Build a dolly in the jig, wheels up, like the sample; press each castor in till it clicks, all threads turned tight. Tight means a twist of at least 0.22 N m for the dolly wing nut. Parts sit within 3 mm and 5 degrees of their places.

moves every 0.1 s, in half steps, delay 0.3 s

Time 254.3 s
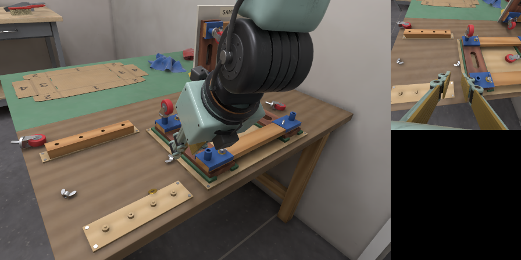C534 R498592361474581552589499546034e536407306

R490558493
R500532500
hold
hold
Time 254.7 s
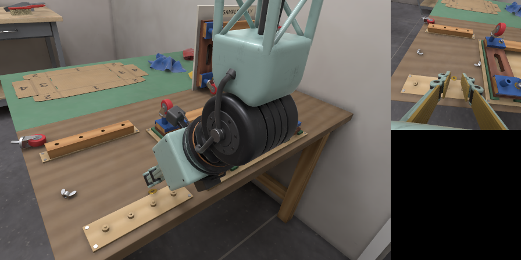C534 R485606350461576552580499560034e518425306

hold
hold
hold
R497500505492500494500
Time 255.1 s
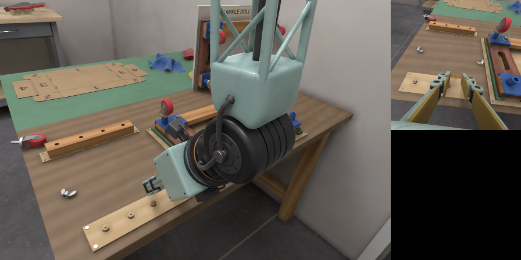C534 R485609350461576551580500561034e517426308

R492498512484500487500
R489494517479498483500
R490494515476498481500
R491494513477500484500
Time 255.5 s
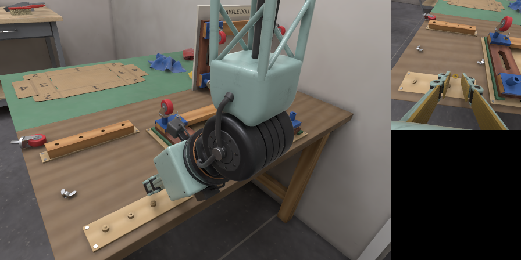C534 R485609351462578550579500561034e519425308

R492494512482500487500
R494498508488500492500
R497498501
hold
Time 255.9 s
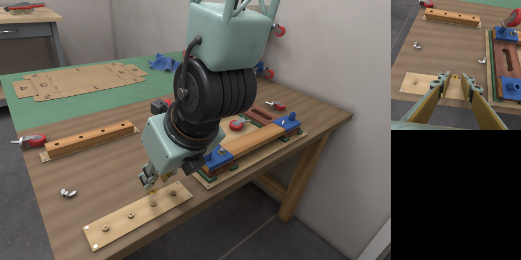C534 R483608354472589537579500561034e527418310

hold
R495518506
R490534511
R486544515
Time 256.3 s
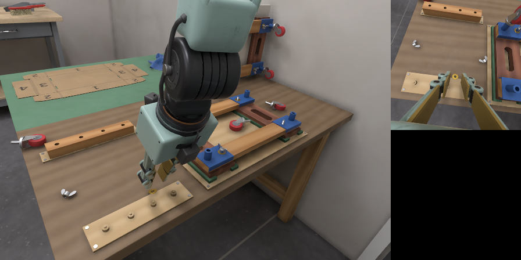C534 R482608355476592532579500561034e529416311

R489540512
R492532512
R494524508
R497510505
